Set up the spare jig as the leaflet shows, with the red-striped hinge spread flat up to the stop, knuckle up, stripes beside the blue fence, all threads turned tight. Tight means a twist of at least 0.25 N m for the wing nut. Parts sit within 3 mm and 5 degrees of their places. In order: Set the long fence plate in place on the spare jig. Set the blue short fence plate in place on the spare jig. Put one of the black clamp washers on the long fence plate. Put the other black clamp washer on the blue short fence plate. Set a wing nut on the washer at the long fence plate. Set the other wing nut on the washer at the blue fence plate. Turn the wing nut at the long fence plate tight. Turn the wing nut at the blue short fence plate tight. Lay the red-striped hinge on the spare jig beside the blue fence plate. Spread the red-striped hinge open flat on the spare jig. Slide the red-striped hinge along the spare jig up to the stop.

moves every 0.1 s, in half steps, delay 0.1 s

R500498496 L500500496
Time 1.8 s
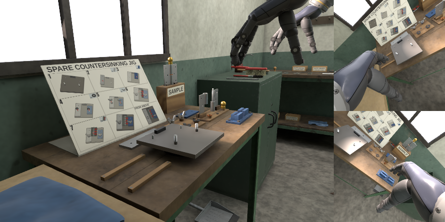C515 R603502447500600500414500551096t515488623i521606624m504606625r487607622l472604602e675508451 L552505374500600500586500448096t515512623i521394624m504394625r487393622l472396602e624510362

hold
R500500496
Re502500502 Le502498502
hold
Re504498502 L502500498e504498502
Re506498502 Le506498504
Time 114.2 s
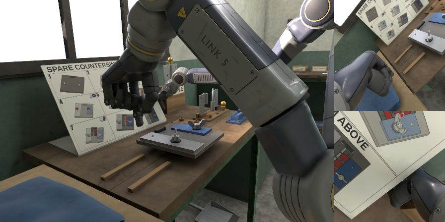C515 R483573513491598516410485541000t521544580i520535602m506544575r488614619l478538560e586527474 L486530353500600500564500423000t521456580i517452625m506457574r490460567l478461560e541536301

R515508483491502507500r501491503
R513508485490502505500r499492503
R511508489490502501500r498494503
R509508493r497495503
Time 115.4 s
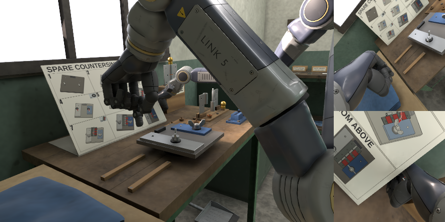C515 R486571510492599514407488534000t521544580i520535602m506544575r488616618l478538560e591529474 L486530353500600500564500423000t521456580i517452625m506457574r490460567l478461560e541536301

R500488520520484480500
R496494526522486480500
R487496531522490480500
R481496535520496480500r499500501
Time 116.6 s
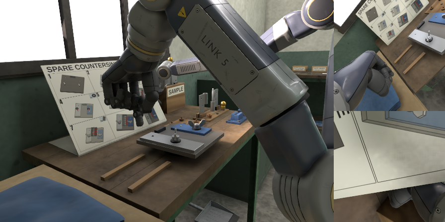C515 R481571524520591536403514521000t521544580i520535602m506544575r486614620l478538560e569510476 L486530353500600500564500423000t521456580i517452625m506457574r490460567l478461560e541536301

R517500485500498500500
R522500480500496498500
R526500480500496498500r501500500
R526498480498492500500r501499500
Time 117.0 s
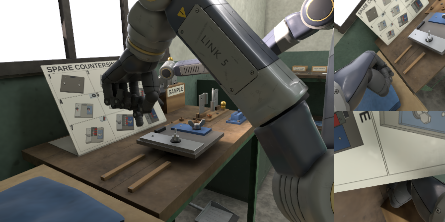C515 R484571521520591537403514519000t521544580i520535602m506544575r486614619l478538560e573514477 L486530353500600500564500423000t521456580i517452625m506457574r490460567l478461560e541536301

R526498480498490502500
R526500480496490502500e535516509
R526500480496488504500
R524500480494490505500
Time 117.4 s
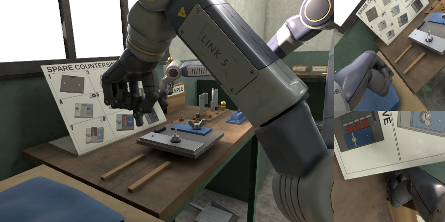C515 R490571517516592536402513512000t521544580i520535602m506544575r487614619l478538560e582519479 L486530353500600500564500423000t521456580i517452625m506457574r490460567l478461560e541536301

R524500478489492507500r500499500
R524500478487492511500r500497501
R526502478485494513500r500496502
R526500480485498511500r500495502
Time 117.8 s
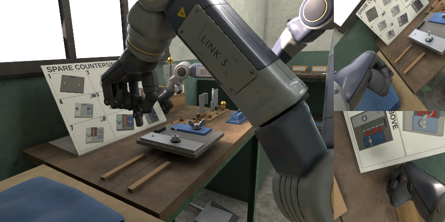C515 R494572512507595530400507504000t521544580i520535602m506544575r487615619l478538560e590524479 L486530353500600500564500423000t521456580i517452625m506457574r490460567l478461560e541536301

R528498482487504507500r500496502
R528500482492506505500
R527500486494506503500r499500500
R525498492498504500500r499503499
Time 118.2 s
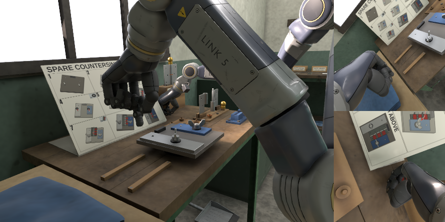C515 R499572508502598522400501506000t521544580i520535602m506544575r487611621l478538560e597530476 L486530353500600500564500423000t521456580i517452625m506457574r490460567l478461560e541536301

R520498498r499505497
R512498499500502498500r500506497
hold
Rr501500500
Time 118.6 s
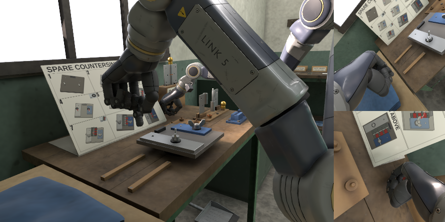C515 R503572507504598521400502508000t521544580i520535602m506544575r486618617l478538560e601532475 L486530353500600500564500423000t521456580i517452625m506457574r490460567l478461560e541536301

Rr501496502
Rr500496502
Rr500496502
Rr499495502
R502500500r498494503
Rr498495502
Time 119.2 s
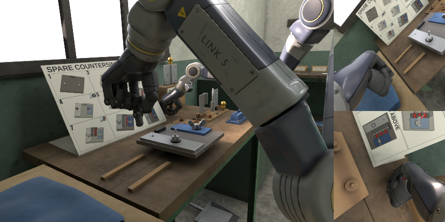C515 R503572507504598521400502508000t521544580i520535602m506544575r487614619l478538560e600532475 L486530353500600500564500423000t521456580i517452625m506457574r490460567l478461560e541536301

hold
Rr499499500
Rr500503498
R502498502504498504500r501506497
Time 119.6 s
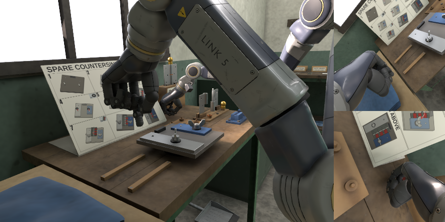C515 R502572507504598522400502508000t521544580i520535602m506544575r486611621l478538560e600532475 L486530353500600500564500423000t521456580i517452625m506457574r490460567l478461560e541536301

R500496502511494513500r501507497
R494492503517492513500r501503499
R485488511521494508500r500498501
R474486520524496498500
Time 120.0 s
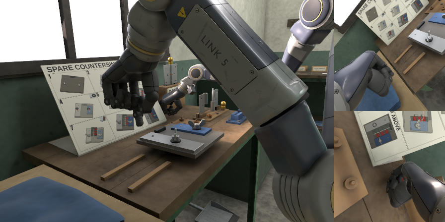C515 R502571508497596529400495504000t521544580i520535602m506544575r487618617l478538560e603534473 L486530353500600500564500423000t521456580i517452625m506457574r490460567l478461560e541536301

R465486529523500490500
R461484531515506485500r500499501
R462484527503514482500
R466486519495520484500
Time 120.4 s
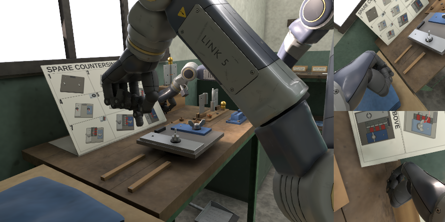C515 R495568515503590543400501504000t521544580i520535602m506544575r487615619l478538560e595528476 L486530353500600500564500423000t521456580i517452625m506457574r490460567l478461560e541536301

R471486512489522487500
R473486512487524489500
R470488518487522489500
R472494524495514490500
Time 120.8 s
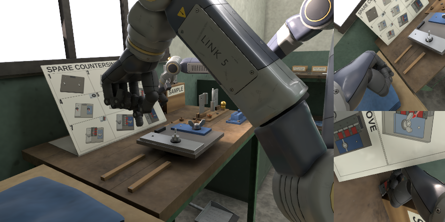C515 R488566518519592534403513519000t521544580i520535602m506544575r487614619l478538560e579518478 L486530353500600500564500423000t521456580i517452625m506457574r490460567l478461560e541536301

R477504532509498491500
R485512535521486492500
R493518532524482496500
R498520522518484498500
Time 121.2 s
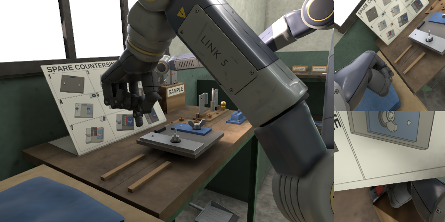C515 R483567525527589538404520522000t521544580i520535602m506544575r487614619l478538560e567508476 L486530353500600500564500423000t521456580i517452625m506457574r490460567l478461560e541536301

R503520510506492499500
R502512502
R502506500
hold
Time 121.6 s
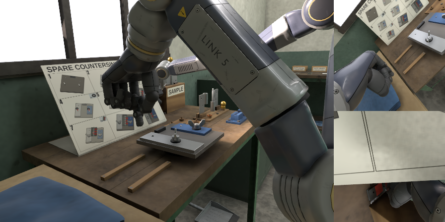C515 R482571529525585546403520516000t521544580i520535602m506544575r487614619l478538560e566508474 L486530353500600500564500423000t521456580i517452625m506457574r490460567l478461560e541536301

hold
R507498489492510505500
R510496479487520509500r500499499
R514496471487524511500
